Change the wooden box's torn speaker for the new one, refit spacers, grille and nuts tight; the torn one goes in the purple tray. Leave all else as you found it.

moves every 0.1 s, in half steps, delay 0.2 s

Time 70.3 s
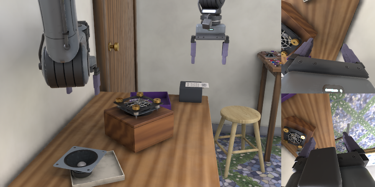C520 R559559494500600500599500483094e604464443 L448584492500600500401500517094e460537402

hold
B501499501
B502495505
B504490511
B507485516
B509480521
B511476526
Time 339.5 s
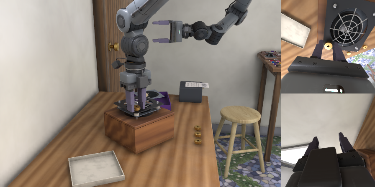C520 R514542584400500493500600500070e629528646 L495593472500600500565500576035e535481427

L500500500500392500500
L500500500500392500500
L500500500500392500500
L500500500500394500500
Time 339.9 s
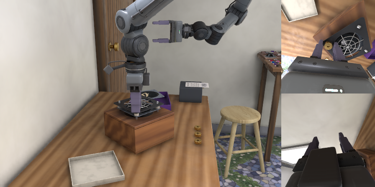C520 R514542583400500493500600500070e629528646 L495593472500600500487500599035e537485425

L500500500500392500500e502510500
L500500500500392498500
L500500502500392500500
L502502500498392500500
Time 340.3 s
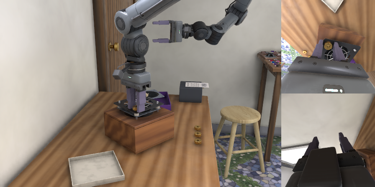C520 R514542583400500493500600500070e629528646 L495593472500600500418500557035e539488425

L500500500500392500500
L498500500500392500500
L500500498500392500500e504510498
L502500502500392500500
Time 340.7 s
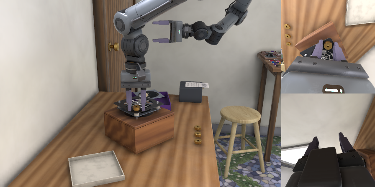C520 R514542584400500493500600500070e629528646 L495593472500600500403500478035e540492424

L500500500500392500500
L500502500500392500500
L500500500500392500500
L500500500500392500500
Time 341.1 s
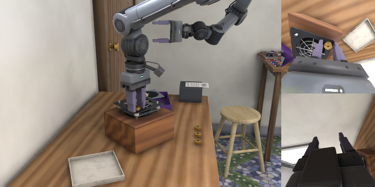C520 R514542583400500493500600500070e628528646 L495593472500600500451500413035e542495424

L500500500500392500500e506510500
L500500500500396500465
L498500500500416500500
L500500500500440500500
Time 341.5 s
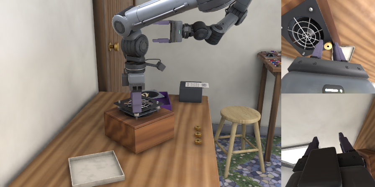C520 R514542584400500493500600500070e629528646 L496593472500600500531500405035e543498424

L500500502500468500500
L500500502500494500500
L500500500502522500500
L500500500502548500500
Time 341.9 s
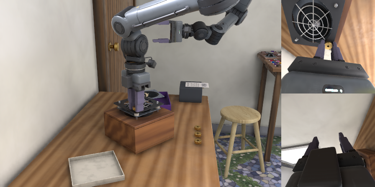C520 R514542583400500493500600500070e629528646 L495593472500600500564500423023e544499424

L500500500500576500500
L500500500500598500500e490482499
L500500500500606500500
L500500500500608500500
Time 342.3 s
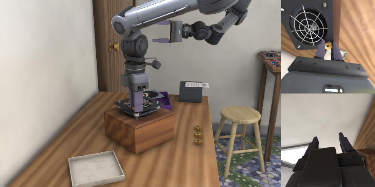C520 R514542583400500493500600500070e629528646 L495593472500600500524500403023e543497424

L500500500500608500500
L500500500500608500500
L500500500500608500500e494482500
L500500500502608500500
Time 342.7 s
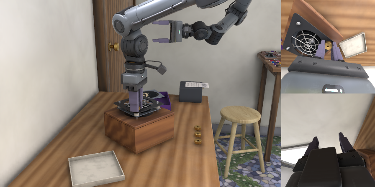C520 R514542583400500493500600500070e628528646 L495593472500600500445500417023e541494424

L500500500502608500500
L500500498500608500500
L500500498500608500500e492480501
L498500498500608500500
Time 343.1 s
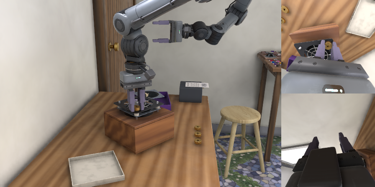C520 R514542584400500493500600500070e629528646 L496593472500600500401500485023e540491424

L498500498500608500500
L498500498500608500500
L498500498500608500500
L498500498500608500500e492478503
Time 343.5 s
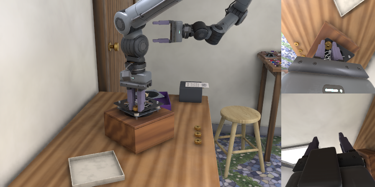C520 R514542584400500493500600500070e629528646 L496593472500600500422500563023e538487425

L498500500500608500500
L498500500500608500500
L498500500500608500500
L498500500500608500500
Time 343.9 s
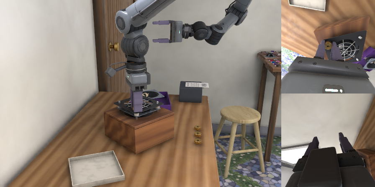C520 R514542583400500493500600500070e629528646 L496593472500600500494500600023e536483426

L498500500502608500500
L498500500502610500500e489476509
L498500500500608500500
L498500500500608500500
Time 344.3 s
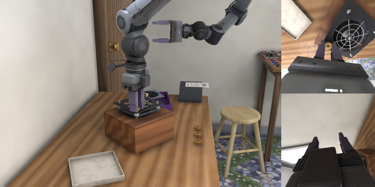C520 R514542583400500493500600500070e629528646 L496593472500600500570500571023e534479428

L498500500500608500500
L498500500500608500500
L500500500500608500500
L500500500500606500512
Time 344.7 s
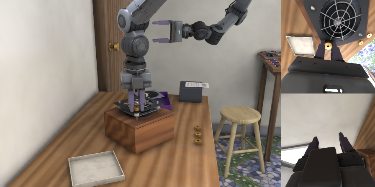C520 R514542584400500493500600500070e629528646 L496593472500600500600500496023e533475430

L500500500500586500500
L500500500500560500500
L500500500500532500500
hold
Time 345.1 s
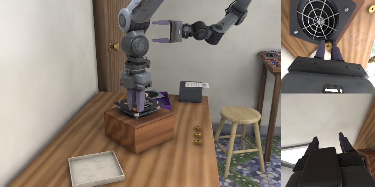C520 R514542583400500493500600500070e629528646 L495593472500600500573500432029e531472432

hold
hold
hold
L500486500
L504472500500496500500
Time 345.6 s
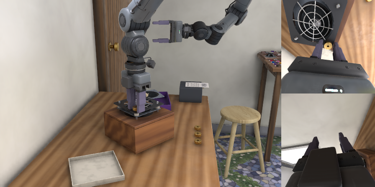C520 R514542583400500493500600500070e629528646 L495593472500600500567500426035e531472432

L530468502500480500500
L560472503500460500500
L576484504500434500500e530508452
L578494504500414500500e529520458
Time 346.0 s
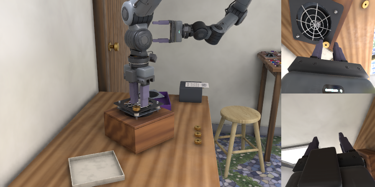C520 R514542583400500493500600500070e628528646 L502587473500600500578500438035e534469426

L578500504500404498500
L576502506500400498500
L578502504500400500500
L578502504500402500500
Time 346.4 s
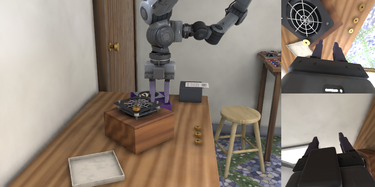C520 R514542583400500493500600500070e629528646 L519586474500600500600500503035e540473418

L576504504500402500500
L574510504500400500500e513514489
L570524503500402500500
L564538505500402500500
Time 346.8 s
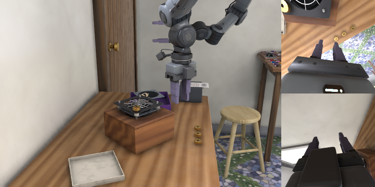C520 R514542583400500493500600500070e629528646 L537587475500600500570500571035e545477413

L550552504500400498500
L536564503500402498500
L520572502500402500500e503544512
L510576501500404502500e503544516
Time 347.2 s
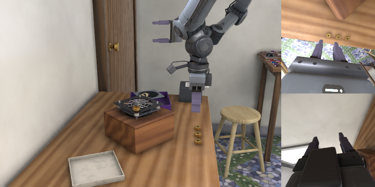C520 R514542583400500493500600500070e629528646 L548599475500600500502500600035e546486414

L504580500500422500500e503546518
L502580500500444500500e502546520
L500562500500468500500
L500540500
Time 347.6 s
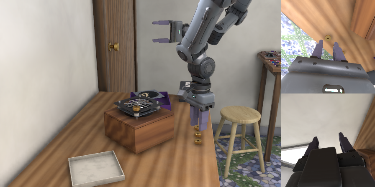C520 R514542583400500493500600500070e629528646 L549616475500600500445501583035e547497418

L498518500
hold
L500500498
hold
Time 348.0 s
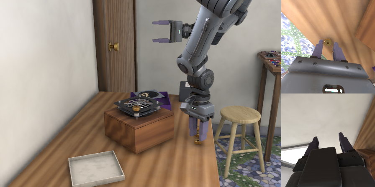C520 R514542583400500493500600500070e629528646 L549622475500600500441500581035e547500420

hold
L502508500
L502518500
L502522500
